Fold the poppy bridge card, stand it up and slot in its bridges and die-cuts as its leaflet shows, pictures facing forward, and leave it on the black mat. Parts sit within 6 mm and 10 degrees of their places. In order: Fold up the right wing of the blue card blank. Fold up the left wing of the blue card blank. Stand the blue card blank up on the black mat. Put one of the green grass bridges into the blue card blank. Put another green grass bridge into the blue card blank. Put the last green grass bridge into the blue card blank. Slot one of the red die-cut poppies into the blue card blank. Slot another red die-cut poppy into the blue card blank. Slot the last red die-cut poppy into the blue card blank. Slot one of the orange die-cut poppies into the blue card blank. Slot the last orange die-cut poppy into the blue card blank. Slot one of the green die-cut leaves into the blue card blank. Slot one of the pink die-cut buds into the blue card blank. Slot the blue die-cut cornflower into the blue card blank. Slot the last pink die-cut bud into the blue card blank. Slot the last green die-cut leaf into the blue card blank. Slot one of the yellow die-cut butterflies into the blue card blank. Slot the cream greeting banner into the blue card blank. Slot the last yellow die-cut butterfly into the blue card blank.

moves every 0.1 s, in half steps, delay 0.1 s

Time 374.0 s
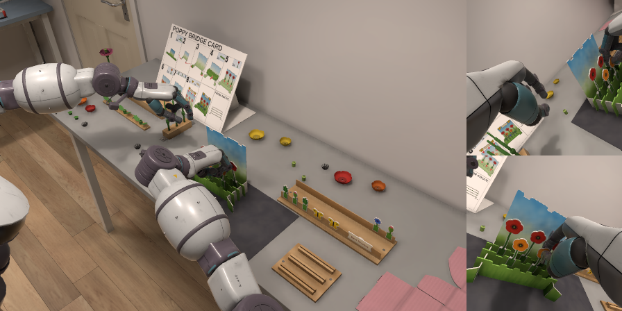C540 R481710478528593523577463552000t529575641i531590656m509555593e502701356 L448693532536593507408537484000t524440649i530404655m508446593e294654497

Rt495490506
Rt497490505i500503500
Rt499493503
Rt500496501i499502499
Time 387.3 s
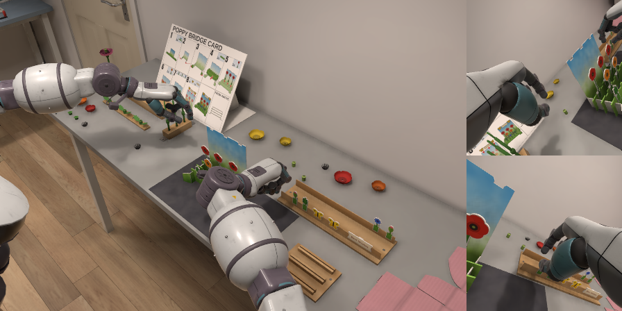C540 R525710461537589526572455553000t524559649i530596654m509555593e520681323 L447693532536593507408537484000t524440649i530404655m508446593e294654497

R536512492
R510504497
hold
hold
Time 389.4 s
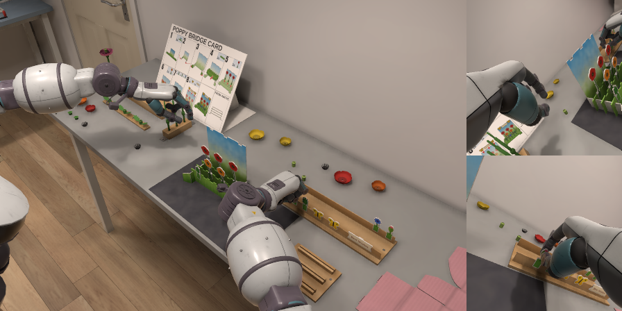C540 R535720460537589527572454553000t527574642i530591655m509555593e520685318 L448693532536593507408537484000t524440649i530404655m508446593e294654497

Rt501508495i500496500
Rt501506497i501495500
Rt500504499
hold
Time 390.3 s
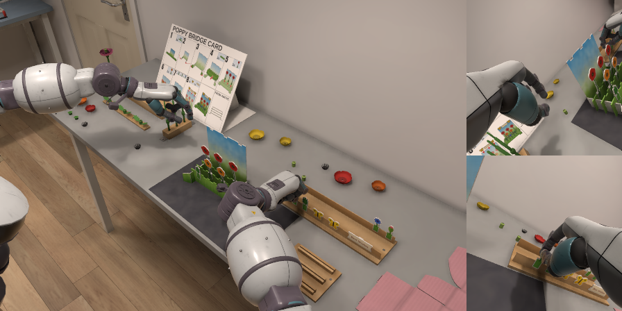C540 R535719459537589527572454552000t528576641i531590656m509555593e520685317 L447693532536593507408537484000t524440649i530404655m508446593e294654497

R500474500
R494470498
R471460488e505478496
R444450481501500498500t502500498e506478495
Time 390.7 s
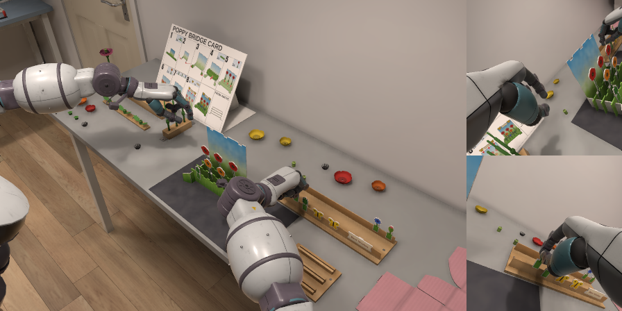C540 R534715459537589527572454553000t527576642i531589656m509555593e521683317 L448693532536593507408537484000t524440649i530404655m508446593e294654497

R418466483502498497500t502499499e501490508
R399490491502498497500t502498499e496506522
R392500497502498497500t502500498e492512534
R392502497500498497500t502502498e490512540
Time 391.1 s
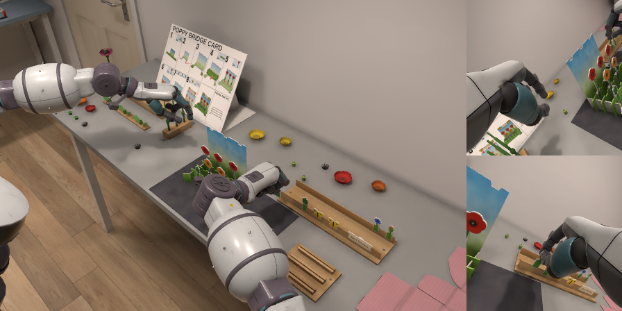C540 R518707456538588529570452552000t528574641i531588656m509555593e521681319 L447693532536593507408537484000t524440649i530404655m508446593e294654497

R394502495500498497500t501504499e487512548
R392502497500498497500e486512552
R392502507502498497500e479514564
R396502522501498498500e474514578
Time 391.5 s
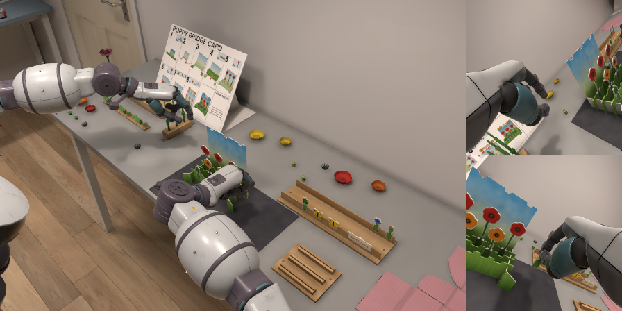C540 R495707456540586531568449553000t529575641i531588656m509555593e518684328 L448693532536593507408537484000t524440649i530404655m508446593e294655497

R403502542t499503499e465510594
R413502559498500499500e459506602
R426504572t498503498e453504599
R441510578e453506589
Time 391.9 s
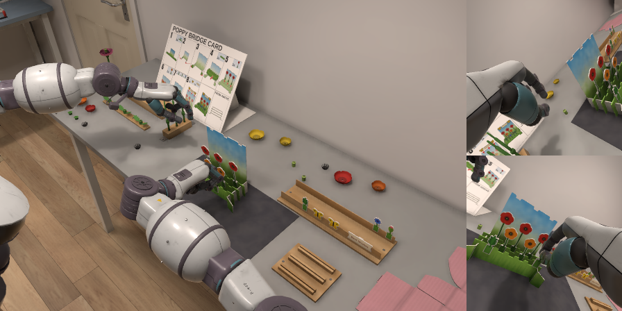C540 R475707464540586532567448553000t528575641i531589656m509555593e511686347 L448693532536593507408537484000t524440649i530404655m508446593e294654497

R469514577e462502567
R495518566
R506512539
hold
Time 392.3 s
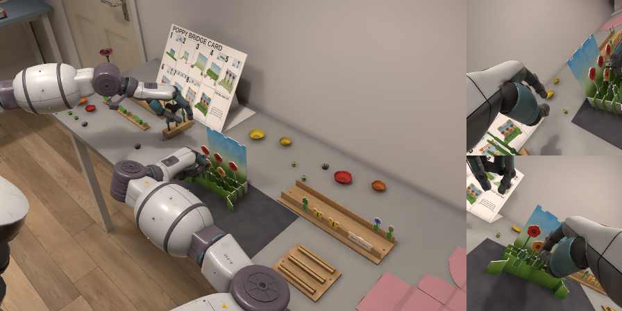C540 R467710481541586531567448553000t527576641i531589656m509555593e503687363 L447693532536593507408537484000t524440649i530404655m508446593e294655497

hold
hold
R497498500500508503500
R495498504498518506500
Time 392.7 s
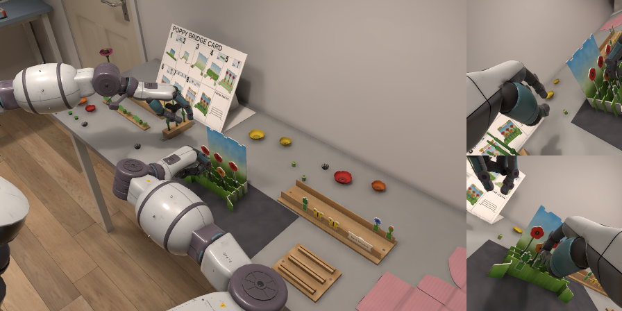C540 R467711482541586532567448553000t527576641i531589656m509555593e502687363 L448693532536593507408537484000t524440649i530404655m508446593e294655497

R492498507498522506500e472502537
R492500504498520506500e478484536
R496502502499512504500e489476524
R499508502e500478510
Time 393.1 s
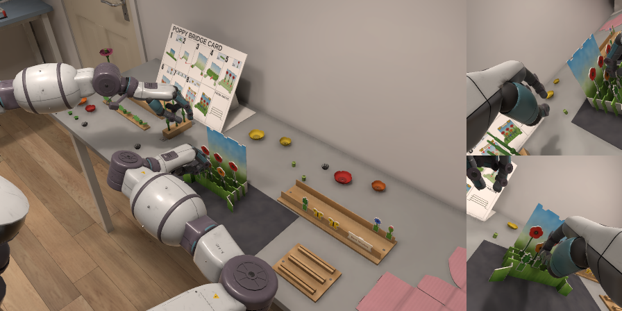C540 R466710483541588526576452543000t527576641i531589656m509555593e498687370 L447693532536593507408537484000t524440649i530404655m508446593e294654497

R502512501
R502514501
R504512505
R507506508
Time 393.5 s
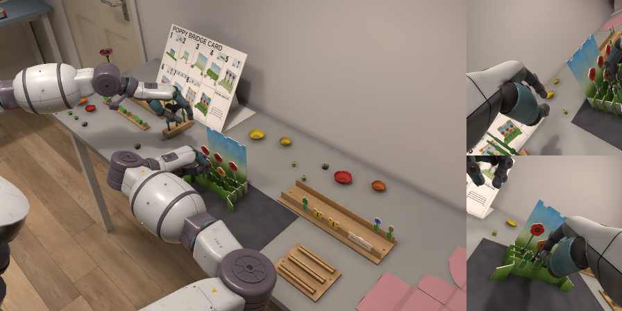C540 R466713483541588525577453542000t527576641i531589656m509555593e498685371 L448693532536593507408537484000t524440649i530404655m508446593e294655497

R504508505
R500514500500502500500
R498518499
R497516498
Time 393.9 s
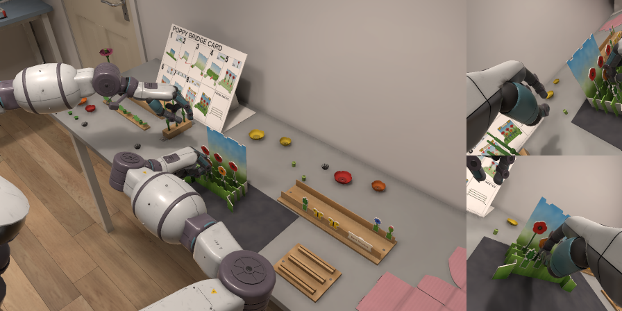C540 R467715484541588524578453542000t527576641i531589656m509555593e497687371 L448693532536593507408537484000t524440649i530404655m508446593e294655497

R500510497
hold
R500502500
hold
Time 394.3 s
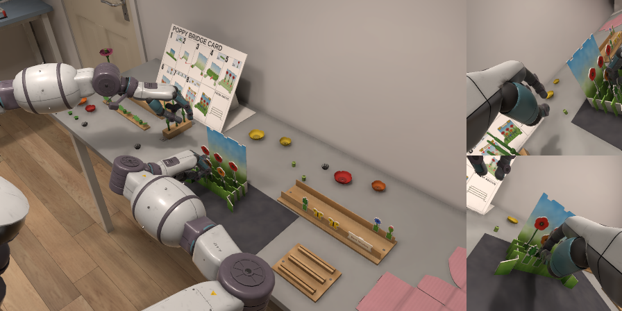C540 R467717483541588524578452541000t527576640i531589656m509555593e497688371 L447693532536593507408537484000t524440649i530404655m508446593e294655497

Rt498489506i500502500
Rt499489506i500503500
Rt499489506i500504500
Rt498489505
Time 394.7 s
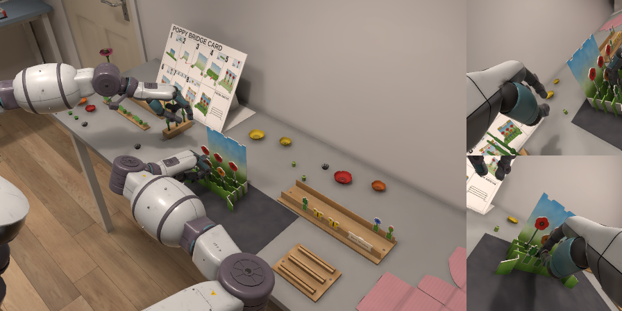C540 R467717483541588524578453541000t526569645i531590656m509555593e497688371 L448693532536593507408537484000t524440649i530404655m508446593e294655497

Ri499502500
Rt499495502i499501499
Rt500499500i499502499
Ri499501499
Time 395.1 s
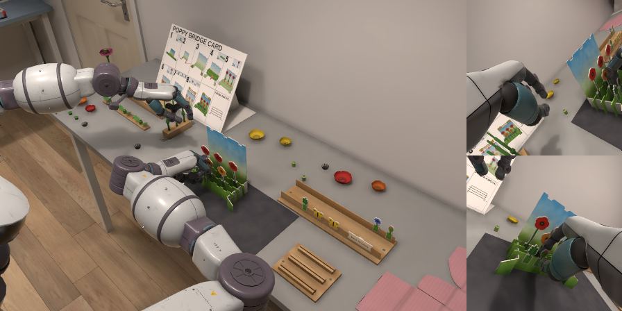C540 R467717483541588524578453541000t524559649i530593656m509555593e497688371 L448693532536593507408537484000t524440649i530404655m508446593e294655497

Rt500501500i500499499
hold
Ri500499500
hold
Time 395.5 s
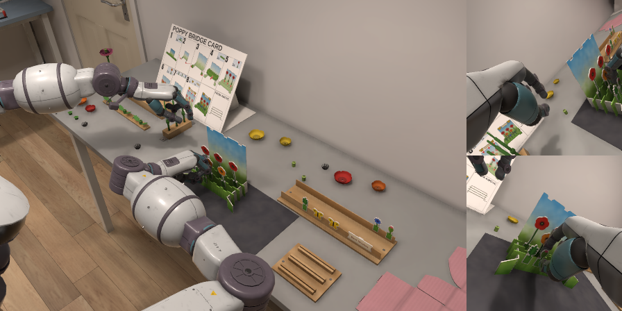C540 R467717483541588524578453541000t524559649i530593654m509555593e497688371 L448693532536593507408537484000t524440649i530404655m508446593e294655497

hold
R501494498e503490500
R500486497e504486501
R500476497e503486502
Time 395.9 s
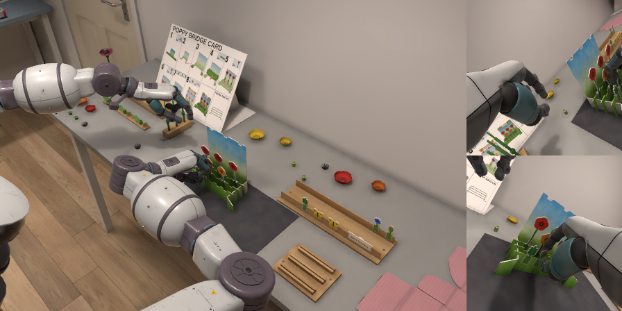C540 R467716483541588524578453541000t524560649i530593655m509555593e497687371 L448693532536593507408537484000t524440649i530404655m508446593e294654497

R498470493e506486499
R490462470e512484491
R489460442499498502500e522486474
R520472427497492500500e545488441
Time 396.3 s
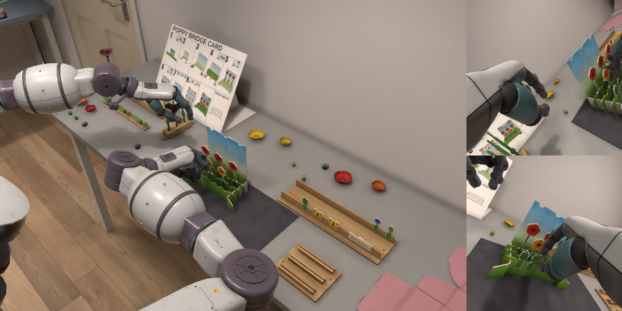C540 R465709479540588525578453542000t524560649i530593655m509555593e499684370 L447693532536593507408537484000t524440649i530404655m508446593e294655497

R558488426497488500500e563490407
R579500429496488502500e565494391
R585502434496490502500e557492388
R588502443497492500500e547492391
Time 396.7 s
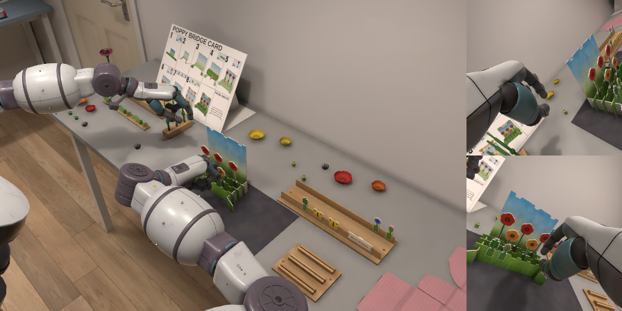C540 R477707463538589526574454549000t524560649i530593655m509555593e510682352 L448693532537593507408537484000t524440649i530404655m508446593e294654497

R591500453497494500500e540490397
R595502464e533490407
R600502473e525494414
R602502477e519492422
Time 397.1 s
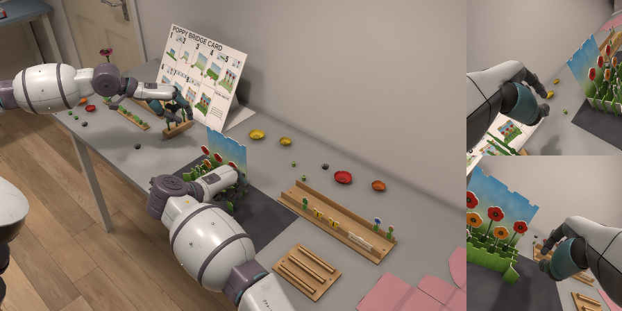C540 R497707453537589526572455552000t524560649i530593655m509555593e519680330 L447693532537593507408537484000t524440649i530404655m508446593e294655497

R601504479e515492426
R600502480e512492434
R602502481e510492437
R603502480e507492440
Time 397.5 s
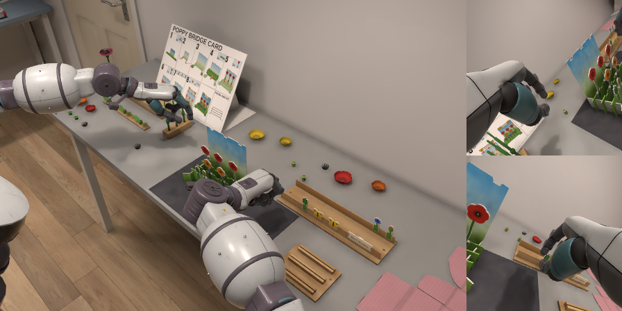C540 R522708448537589525573455552000t524560649i530593655m509555593e522677311 L447693532536593507408537484000t524440649i530404655m508446593e294654497

R601502479e505492444
R601502479e503494450
R600502480e502494457
R600502480e502494461
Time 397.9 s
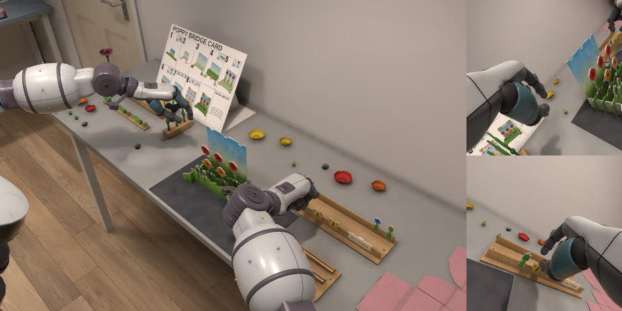C540 R542708443537590525573455552000t524560649i530593655m509555593e523676303 L448693532536593507408537484000t524440649i530404655m508446593e294654497

R602502481e501494466
R603502480e501490468
R601504479e500494473
R601506476e500498477
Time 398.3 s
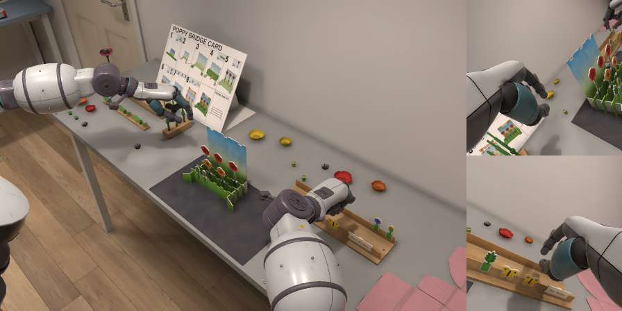C540 R564709439536590525573456552000t524560649i530593655m509555593e523674296 L448693532536593507408537484000t524440649i530404655m508446593e294654497

R596512475e499500482
R584514475e499500484
R566514479e498504489
R537510488e499502494
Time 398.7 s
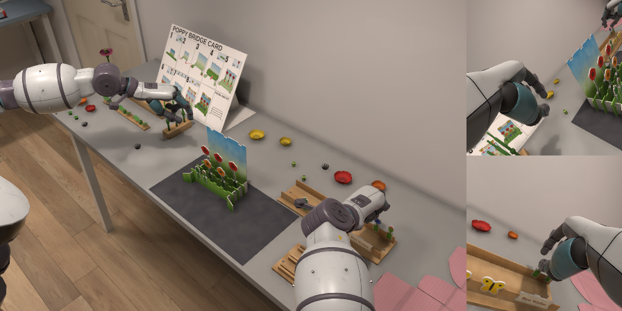C540 R583711433536590526573456552000t524560649i530593655m509555593e523673292 L448693532536593507408537484000t524440649i530404655m508446593e294655497

R512504497501500498500
R500500500
hold
hold
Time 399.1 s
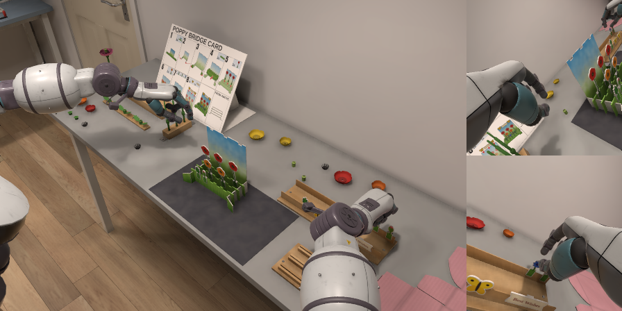C540 R586712432537589526572455552000t524560649i530593655m509555593e523674291 L447693532536593507408537484000t524440649i530404655m508446593e294654497

hold
Ri500503500
hold
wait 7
R501516498
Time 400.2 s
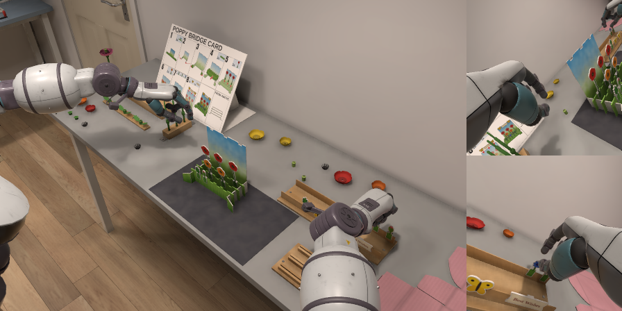C540 R586712432537589526572455552000t524560649i530596655m509555593e523674291 L448693532536593507408537484000t524440649i530404655m508446593e294654497

R500534497501498498500
R500540497
R501532498
R500520500
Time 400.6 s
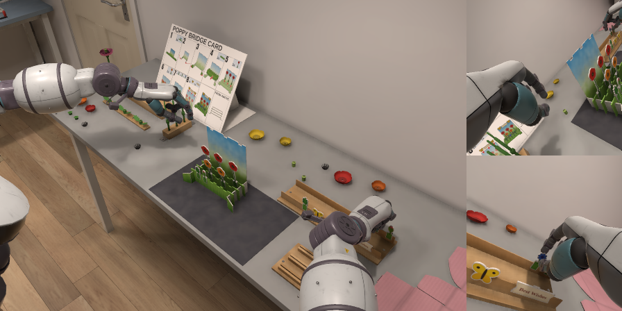C540 R586719431537589527572454553000t524560649i530596655m509555593e523677290 L448693532536593507408537484000t524440649i530404655m508446593e294654497

hold
hold
hold
Rt502511495i500496500
Ri500497501
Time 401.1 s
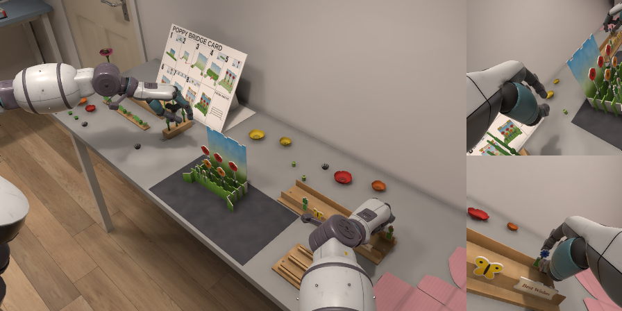C540 R586720431537589527572454552000t524562648i530595655m509555593e522679290 L448693532536593507408537484000t524440649i530404655m508446593e294654497

Rt502511495
Rt502509495i500497501
Rt502507495i500495500
Rt502507495i500494499
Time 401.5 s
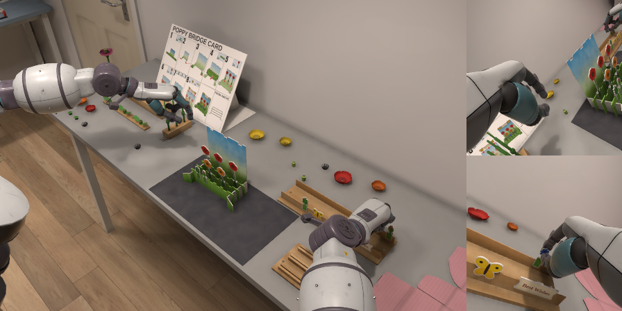C540 R586720431537589527572454553000t527573643i530592656m509555593e522679290 L448693532536593507408537484000t524440649i530404655m508446593e294654497

Rt502507494i500494499
Rt502509493i500494499
Rt502509494
Rt501506497
Rt500504498i500494499
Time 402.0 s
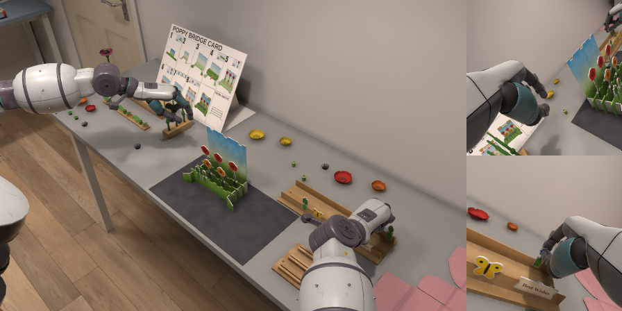C540 R586720431537589527572454553000t528576640i530589655m509555592e522679290 L448693532536593507408537484000t524440649i530404655m508446593e294654497

Rt500504498
R502496501
R501480498e503482500
R497460498
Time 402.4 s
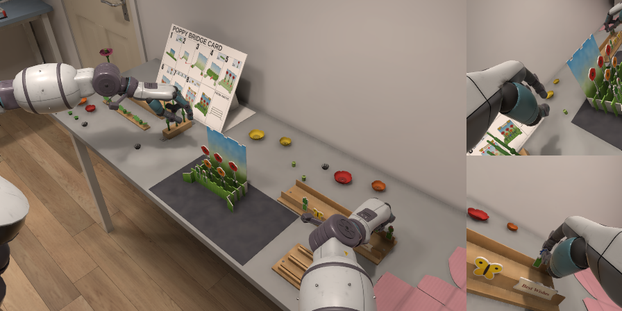C540 R586720431537589527572454553000t528576641i530589655m509555593e522679290 L448693532536593507408537484000t524440649i530404655m508446593e294654497

R472446494
R444448495
R420466510e502488494
R406488525501500498500e502500511
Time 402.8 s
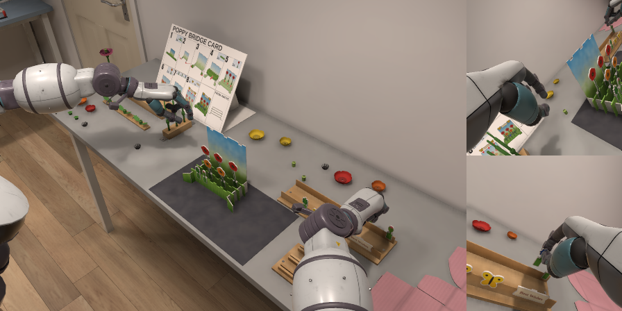C540 R578709431537589527572454552000t528576640i530589655m509555593e523674288 L448693532536593507408537484000t524440649i530404655m508446593e294654497

R399500534501498498500e500510523
R399500534e501508528
R398500533e501512536
R398500533500500500500e500512543
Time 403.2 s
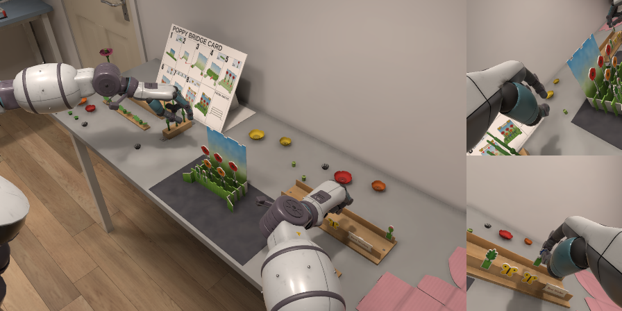C540 R556708438538588529571452552000t528576640i530589655m509555593e523675292 L448693532536593507408537484000t524440649i530404655m508446593e294654497

R399502534e499510547
R400502533501498498500e497510550
R400502533e496512555
R400500533e495510564
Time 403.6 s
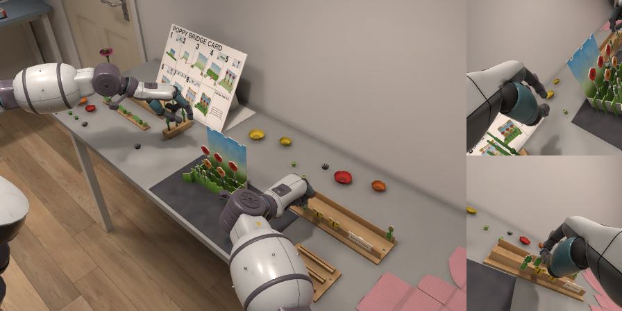C540 R534708445539587530570451552000t528576640i530589655m509555593e523678301 L448693532536593507408537484000t524440649i530404655m508446593e294654497

R400500533498500499500e492512567
R399500534e490512570
R399500534501500498500e487512573
R400498533501498498500e484508578
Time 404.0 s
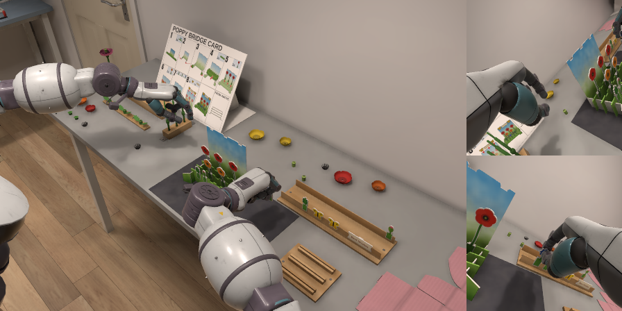C540 R512708453539587530569450553000t528576640i530589655m509555593e521681315 L448693532536593507408537484000t524440649i530404655m508446593e294654497

R400500533e481510578
R400500533e477508583
R400500533501500498500e472510584
R400502533e468512586
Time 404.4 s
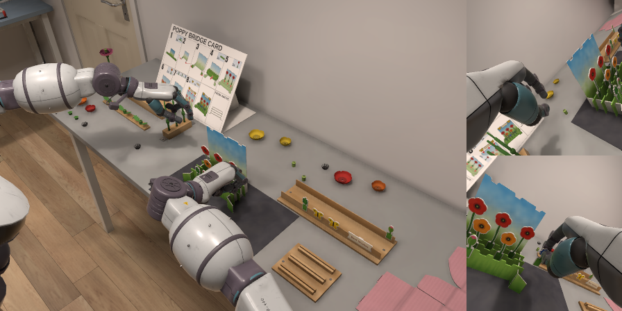C540 R491708460540586531568449553000t528576640i530589655m509555593e517683332 L448693532536593507408537484000t524440649i530404655m508446593e294654497

R406504542e463510590
R420508550498498499500e459510584
R455514559e465508566
R487520560e473506545
